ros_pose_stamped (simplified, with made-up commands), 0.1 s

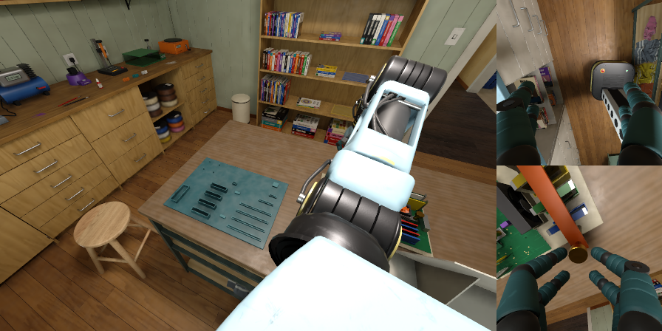R 97 -783 156, -3 -7 -100, 94 -34 -1, 30, tips 18 -23 131, 19 23 131, -19 22 131, -19 -21 131. L 300 357 230, 0 0 -100, 0 -100 0, 112, tips 19 66 131, 19 -66 131, -19 -66 131, -19 66 131. Base. Head -55 44. Camera 98 -68 660, 41 -59 -70, -82 -57 0
right_pose: {position: {x: 0.0972, y: -0.7827, z: 0.1559}, orientation: {x: 0.819, y: 0.572, z: -0.035, w: 0.021}}
right_gripper: {position: 0.0297}
right_thumb: {thumb_x: 0.0184, thumb_y: -0.0230, thumb_z: 0.1309}
right_index: {index_x: 0.0186, index_y: 0.0229, index_z: 0.1310}
right_middle: {middle_x: -0.0186, middle_y: 0.0216, middle_z: 0.1310}
right_ring: {ring_x: -0.0186, ring_y: -0.0214, ring_z: 0.1309}
left_pose: {position: {x: 0.2995, y: 0.3566, z: 0.2303}, orientation: {x: -1.000, y: 0.000, z: -0.001, w: 0.001}}
left_gripper: {position: 0.1117}
left_thumb: {thumb_x: 0.0186, thumb_y: 0.0661, thumb_z: 0.1310}
left_index: {index_x: 0.0186, index_y: -0.0661, index_z: 0.1310}
left_middle: {middle_x: -0.0186, middle_y: -0.0661, middle_z: 0.1310}
left_ring: {ring_x: -0.0186, ring_y: 0.0661, ring_z: 0.1310}
base: {forward: 0.0000, left: 0.0000, turn_left: 0.000}
head: {pan: -0.958, tilt: 0.769}

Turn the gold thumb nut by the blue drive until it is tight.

right_pose: {position: {x: 0.1068, y: -0.7827, z: 0.1571}, orientation: {x: 0.625, y: 0.779, z: -0.028, w: 0.029}}
right_gripper: {position: 0.0281}
right_thumb: {thumb_x: 0.0187, thumb_y: -0.0218, thumb_z: 0.1310}
right_index: {index_x: 0.0186, index_y: 0.0230, index_z: 0.1307}
right_middle: {middle_x: -0.0186, middle_y: 0.0218, middle_z: 0.1307}
right_ring: {ring_x: -0.0186, ring_y: -0.0216, ring_z: 0.1311}
left_pose: {position: {x: 0.2994, y: 0.3566, z: 0.2303}, orientation: {x: -1.000, y: 0.000, z: -0.002, w: 0.001}}
base: {forward: 0.0001, left: 0.0000, turn_left: 0.000}
